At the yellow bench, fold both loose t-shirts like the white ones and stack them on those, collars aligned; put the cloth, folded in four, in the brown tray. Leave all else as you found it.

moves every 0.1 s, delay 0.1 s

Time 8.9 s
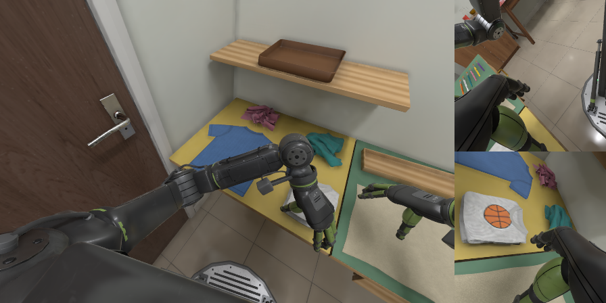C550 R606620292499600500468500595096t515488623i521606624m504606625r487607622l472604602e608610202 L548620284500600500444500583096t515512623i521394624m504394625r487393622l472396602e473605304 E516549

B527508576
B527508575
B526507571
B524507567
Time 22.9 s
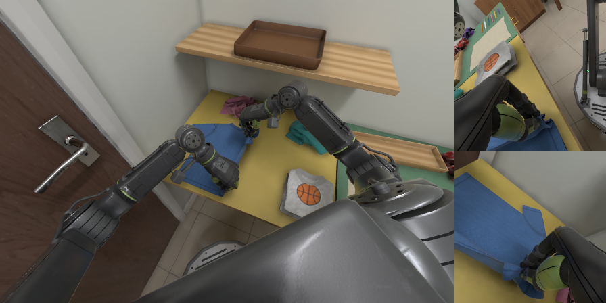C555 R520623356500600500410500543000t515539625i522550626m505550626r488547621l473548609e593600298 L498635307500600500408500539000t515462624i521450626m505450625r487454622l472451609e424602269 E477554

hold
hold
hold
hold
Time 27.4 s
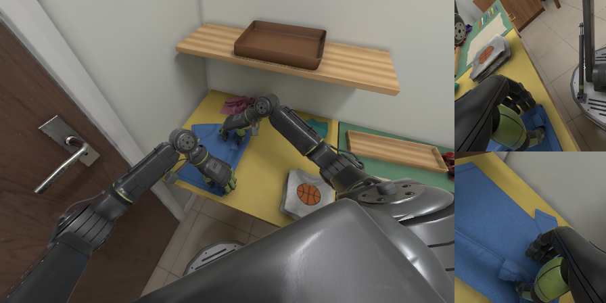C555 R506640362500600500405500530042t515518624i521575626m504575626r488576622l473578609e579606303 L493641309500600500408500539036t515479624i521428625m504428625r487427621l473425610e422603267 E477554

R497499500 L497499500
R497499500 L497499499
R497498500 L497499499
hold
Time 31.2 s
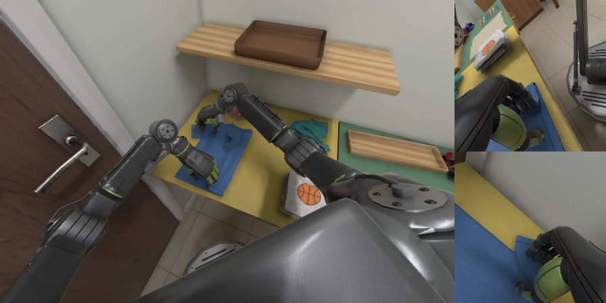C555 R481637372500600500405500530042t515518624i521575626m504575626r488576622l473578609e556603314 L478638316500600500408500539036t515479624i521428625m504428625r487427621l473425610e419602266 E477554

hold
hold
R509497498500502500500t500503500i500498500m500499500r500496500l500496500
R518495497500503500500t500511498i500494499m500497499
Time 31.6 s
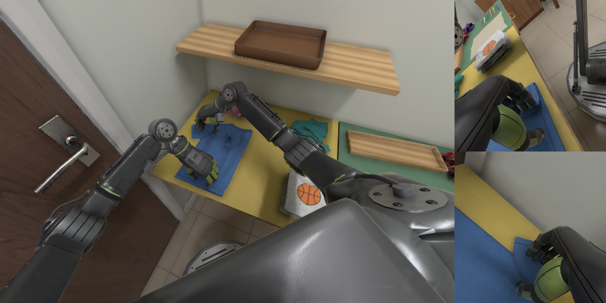C555 R481636372500600500405500531042t515518624i521575626m504575626r488576622l473578609e555603315 L478638316500600500408500539036t515479624i521428625m504428625r487427621l473425610e418601266 E477554

R522495497500504500500t500504500i500498500m500498500
R522495497500504500500t501511498i500493499m500496499
R521495498500504500500t500500501i500499500m500499500
R521496497500503499500t500507498i500495499m500497499
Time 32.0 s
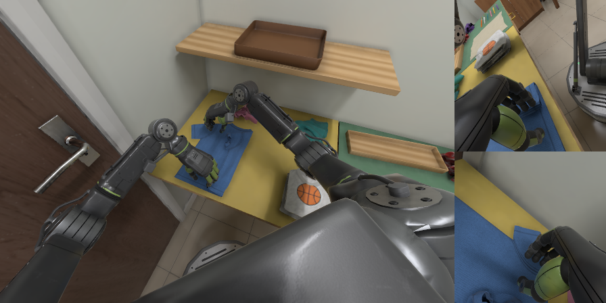C555 R491634372499600501407499536028t516528623i521570625m504572625r488572622l472574609e563604312 L478638316500600500408500539036t515479624i521428625m504428625r487427621l473425610e418601266 E477554

R520498495500502499500t499494501i500502500m500500501
R519500494
R518501493i500503501
R516502493
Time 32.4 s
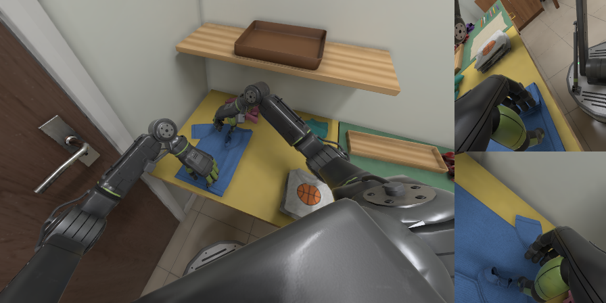C555 R500634370500600501408500539032t515524624i521570625m504572626r488572622l472574609e571604310 L478638316500600500408500539036t515479624i521428625m504428625r487427621l473425610e418601266 E477554

R510504495
R503506498
R499508499
R499508499
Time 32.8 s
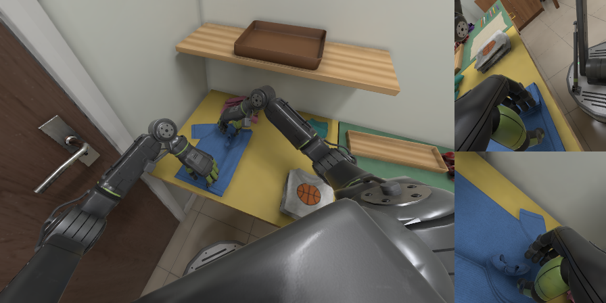C555 R503637369500600500408500539034t515523624i521571626m504572626r488572622l472574609e575605307 L478638316500600500408500539036t515479624i521428625m504428625r487427621l473425610e418601267 E477554

R499507499
R500506499
hold
R500500499
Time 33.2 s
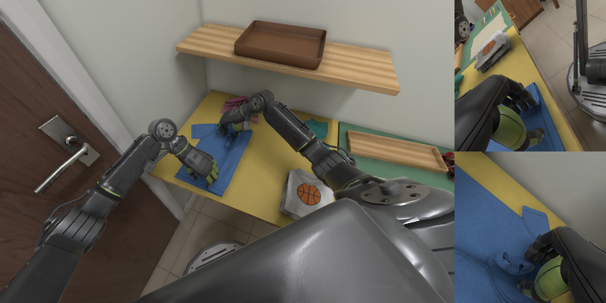C555 R503640369500600500408500539034t515523624i521571626m504572626r488572622l472574609e575606306 L478638316500600500408500539036t515479624i521428625m504428625r487427621l473425610e418601267 E477554

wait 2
R499498498t500505500i500494500m500494499r500495500l500495500
R499497497
R499496496i500494500m500494500r500495500l500495500
R499496497t500504500i500494500m500495500r500495500l500495500
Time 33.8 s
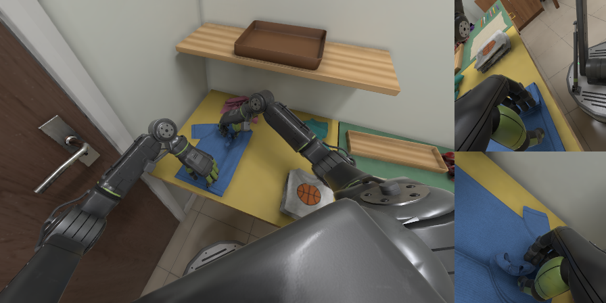C555 R503640368500600500408500539025t515527624i521566626m504567625r488567622l472570609e575606306 L478638316500600500408500539036t515479624i521428625m504428625r487427621l473425610e418601267 E477554

R499496497t500503500i500494500m500495500r500495500l500495500
R498496497t500503500i500494500m500495500r500495500l500495500
R498497496t500504500i500494500m500495500r500495500l500495500
R499497496i500494500m500495500r500495500l500495500
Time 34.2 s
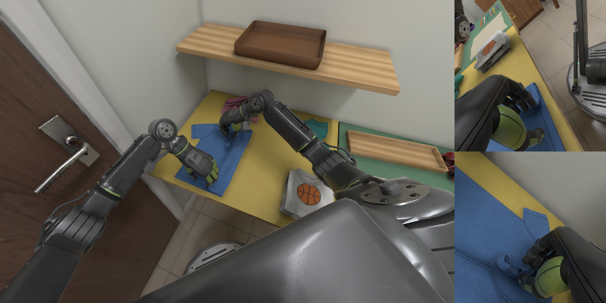C555 R503639367500600500408500539015t515530624i521559626m504561625r488562622l472564609e575606306 L478638316500600500408500539036t515479624i521428625m504428625r487427621l473425610e418601267 E477554

Rt500504500i500494500m500495500r500494500l500495500
Rt500504500i500493499m500495500r500494500l500495500
R499498499t500504500i500493499m500495500r500494500l500495500
Rt500504500i500494499m500495500r500494500l500495500
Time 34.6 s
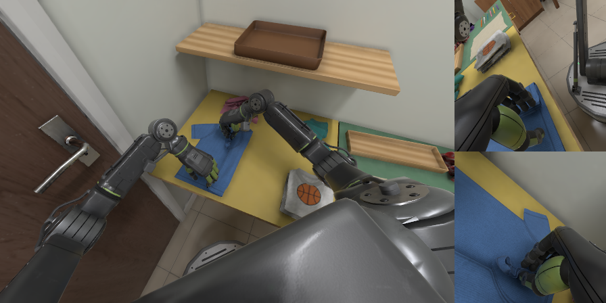C555 R503638367500600500408500539003t515535624i521552626m504555625r488555622l472558609e575606306 L478638316500600500408500539036t515479624i521428625m504428625r487427621l473425610e418601267 E477554

Rt500505500m500495500r500494500l500495500
Rt500506500m500494500r500495500l501495500
Rt500507500l501495500
Rt500508500
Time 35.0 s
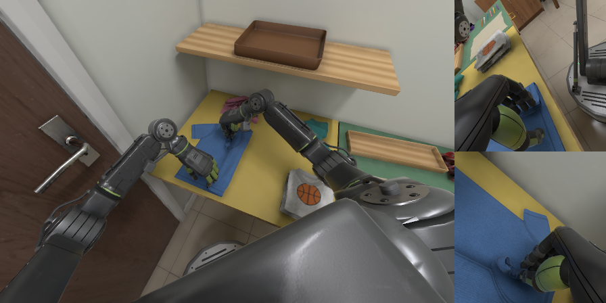C555 R503638367500600500408500539000t515536625i521550626m504549626r488548622l472552609e575606306 L478638316500600500408500539036t515479624i521428625m504428625r487427621l473425610e418601267 E477554

Rt501516495i499492497m500496498
Rt503528488i498485493m501492495
Rt505537481i497479490m501489494
hold
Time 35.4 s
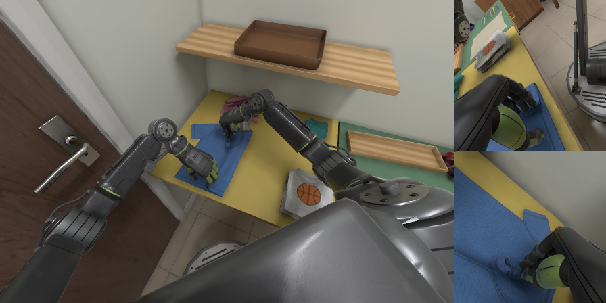C555 R503638367500600500408500539000t515539625i523550626m504548626r488547622l473549609e575606306 L478638316500600500408500539036t515479624i521428625m504428625r487427621l473425610e418601267 E477554

hold
R495498502
R490498505
R488498506
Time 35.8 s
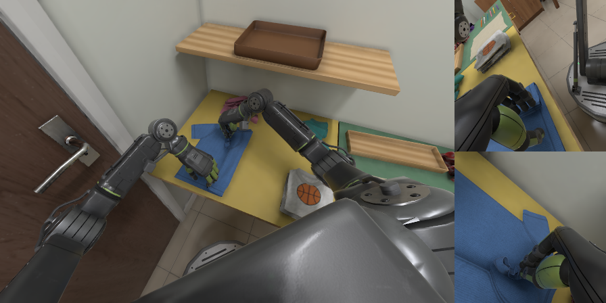C555 R501638368500600500408500539000t516540625i522550626m508548626r488547622l473549609e574606306 L478638316500600500408500539036t515479624i521428625m504428625r487427621l473425610e418601267 E477554

R488498506
R490500505
R492502505
R492504504
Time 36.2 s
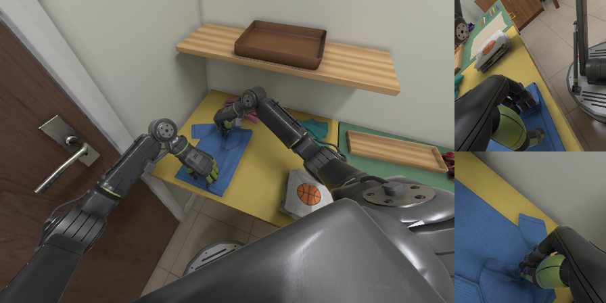C555 R497638370500600500408500539000t516540625i522550626m508548626r488547622l473549609e569605309 L478638316500600500408500539036t515479624i521428625m504428625r487427621l473425610e418601266 E477554

R492504504
R492503505
R493503504
R496502502
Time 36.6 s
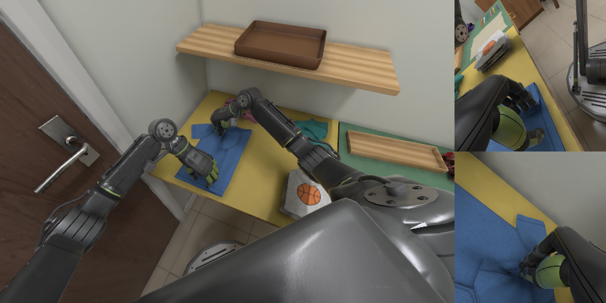C555 R493641373500600500408500539000t516540625i522550626m508548626r488547622l473549609e565605310 L478638316500600500408500539036t515479624i521428625m504428625r487427621l473425610e418601267 E477554

hold
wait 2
R498499499t503531485i497483492m497491494r500502500l499502500
R496499500t501513493i498497497m496502497r499511501l498508501
R496498501t500492498i499512500m498514499r499522502l497518501
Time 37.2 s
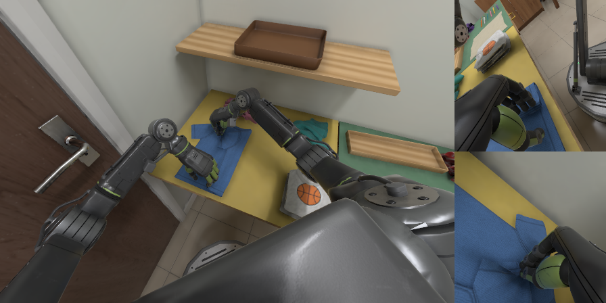C555 R493641374500600500408500539000t516540625i522550626m507548626r488547622l473549609e564605311 L478638316500600500408500539036t515479624i521428625m504428625r487427621l473425610e418601267 E477554

R496498501t500484500i500518500m499519500r500516500l500517500
R496499500t500481500i500518499m499518500r501508499
R496499500t500488501i500511500m499510500r501505498l501507499
R496498500t500496500i500503500l501505499
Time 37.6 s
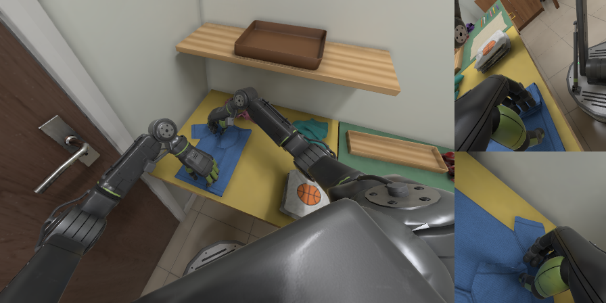C555 R491641374500600500408500539024t515528624i521566625m504566625r487566622l471567610e562605311 L478638316500600500408500539036t515479624i521428625m504428625r487427621l473425610e418601266 E477554

R496498500
R498499500t500501500l501501500
hold
hold
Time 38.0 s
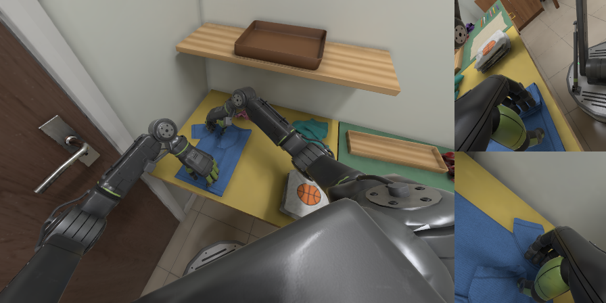C555 R490641375500600500408500539031t515524624i521570625m504570625r488570621l472572609e561605312 L478638316500600500408500539036t515479624i521428625m504428625r487427621l473425610e418601266 E477554

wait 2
R496494500
R492490500
R490489500
R490489501
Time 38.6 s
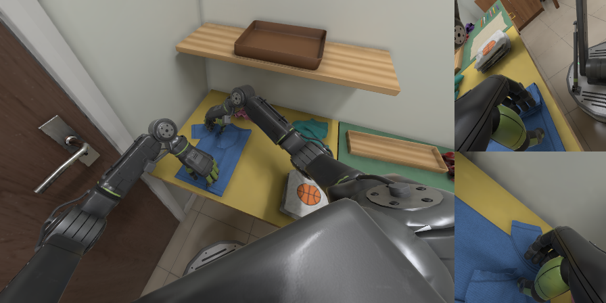C555 R488639375500600500408500539031t515524624i521569625m504570625r488570621l472572609e560604313 L478638316500600500408500539036t515479624i521428625m504428625r487427621l473425610e418601266 E477554

R491488501
R492490500
R495493500
hold
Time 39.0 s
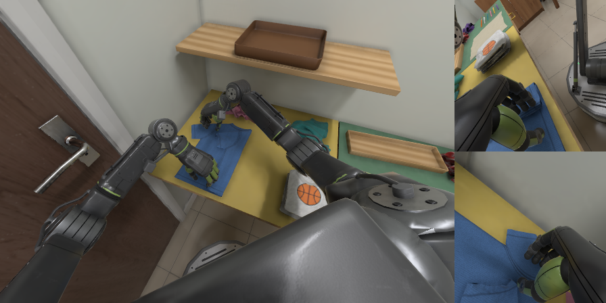C555 R484635376500600500408500539031t515524624i521569625m504570625r488570621l472572609e557602315 L478638316500600500408500539036t515479624i521428625m504428625r487427621l473425610e418601266 E477554

R499499499
hold
R500499499
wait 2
R500499499
hold
R500499499
hold
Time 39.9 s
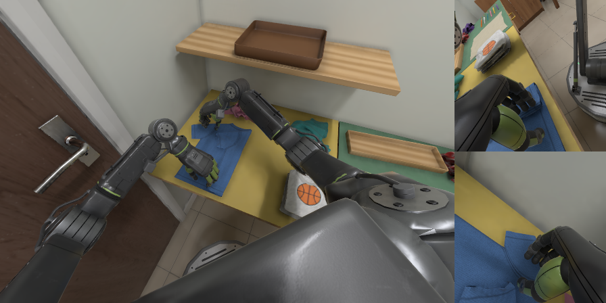C555 R484635376500600500408500539031t515524624i521569625m504570625r488570621l472572609e556602315 L478638316500600500408500539036t515479624i521428625m504428625r487427621l473425610e418601266 E477554

hold
R507501494t500503500i500498500r500496500l500496500
R513504490t501512497i500493498m500497499
R515504489t500504499i500498499m500499500l500497500
R514504490t501513496i500493498m500496499
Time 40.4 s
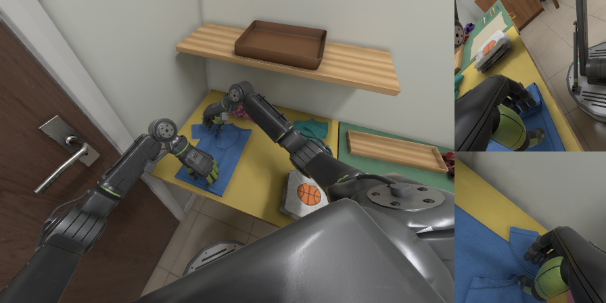C555 R488636374500600501408500539021t516531623i521565624m504568625r488566621l472568609e560603313 L478638316500600500408500539036t515479624i521428625m504428625r487427621l473425610e419601266 E477554

R508505493t500498501i500502501m500501501
R502506497t501507499i500496500m500498500
R499507499t499493503i500502502m500499501
R499507499t500502500i500498500m500498500
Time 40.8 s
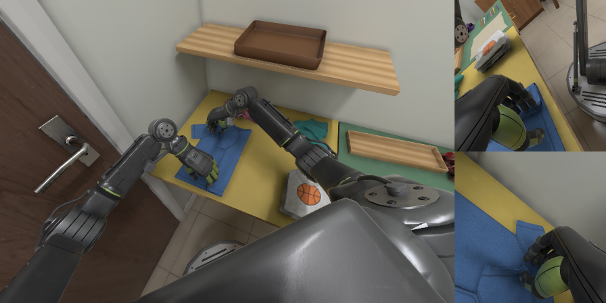C555 R491639372500600500408500539015t516535622i521563625m504567625r488566621l472568609e564605311 L478638316500600500408500539036t515479624i521428625m504428625r487427621l473425610e418601267 E477554

R500506499t499493502i500502501
R500506499
hold
Ri500501500
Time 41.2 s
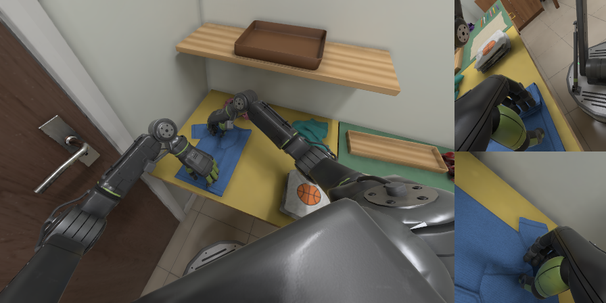C555 R491643372500600500408500539021t515529624i521565626m504566625r488566621l472568609e563606310 L478638316500600500408500539036t515479624i521428625m504428625r487427621l473425610e418601267 E477554

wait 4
R499499499
hold
hold
hold
R500498498t500506500i500495500m500495500r500495500l500495500
R501498498
R502499498t500506500i500494500m500495500r500495500l500495500
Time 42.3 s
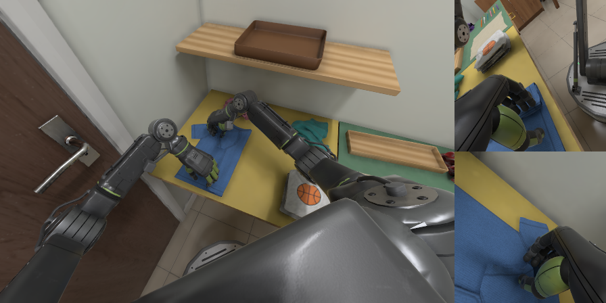C555 R491642372500600500408500539018t515531625i521563626m504563625r488563622l472565609e563606310 L478638316500600500408500539036t515479624i521428625m504428625r487427621l473425610e418601266 E477554

R502499498t500505500i500494500m500495500r500495500l500495500
R502499498t500505500i500494500m500495500r500495500l500495500
R502499498t500505500i500494500m500495500r500495500l500495500
R502499498t500505500i500494500m500495500r500495500l500495500
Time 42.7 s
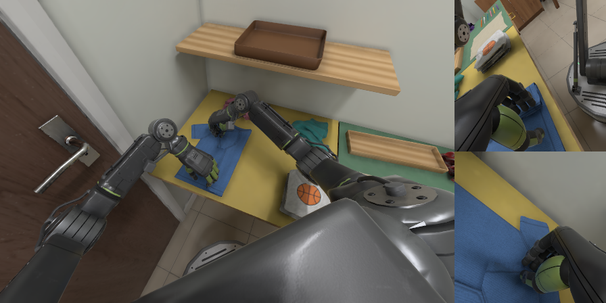C555 R492643371500600500408500539005t515537625i521556626m504557625r488557622l472559609e564606310 L478638316500600500408500539036t515479624i521428625m504428625r487427621l473425610e418601267 E477554

R502498498t500505500i500494499m500495500r500495500l500495500
Rt500506500i500493499m500495500r500495500l500494500
Rt500506499m500495500r500495500l501494500
Rt500506499m500495500r500495500l501495500
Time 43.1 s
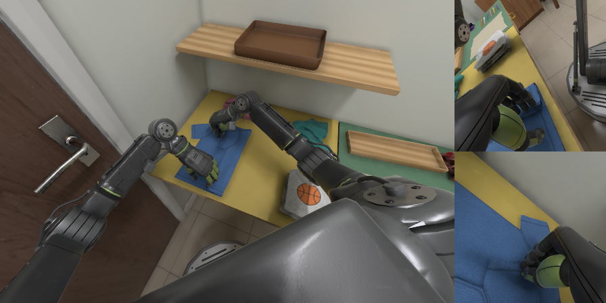C555 R492642371500600500408500539000t515541625i521551626m504552626r488551622l472553609e565606309 L478638316500600500408500539036t515479624i521428625m504428625r487427621l473425610e418601267 E477554

Rt501509497i499495499m501498499
Rt502521492i498489496m501495497
Rt504532484i498482492m501492495
Rt505533483i498480491
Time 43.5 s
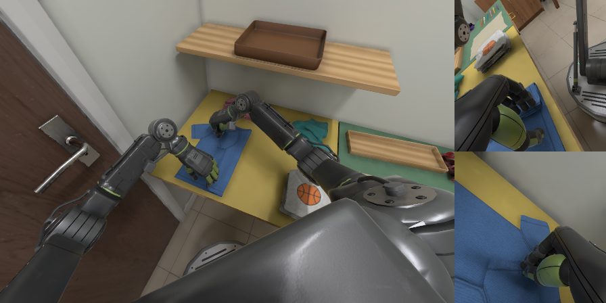C555 R492642371500600500408500539000t513544624i521551626m504549625r488547622l473549609e565606309 L478638316500600500408500539036t515479624i521428625m504428625r487427621l473425610e418601267 E477554

hold
Rm501492495
R501496498
R503493497
R504492497
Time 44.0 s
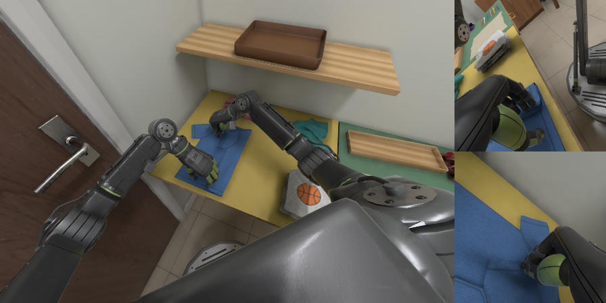C555 R493642371500600500408500539000t513547624i521551626m504550625r488547622l473549609e565606309 L478638316500600500408500539036t515479624i521428625m504428625r487427621l473425610e418601266 E477554

R504492497
R504491497
R503492497
R502495497
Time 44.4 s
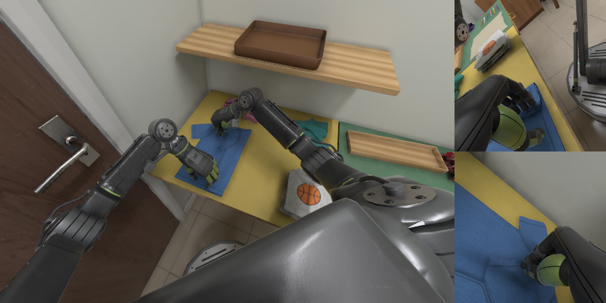C555 R495638370500600501408500539000t513547624i521551626m504550625r488547622l473549609e567606309 L478638316500600500408500539036t515479624i521428625m504428625r487427621l473425610e418601267 E477554

hold
Rt502501500i500497499m500499500r500504500l500504500
hold
Rt502501499m500499500
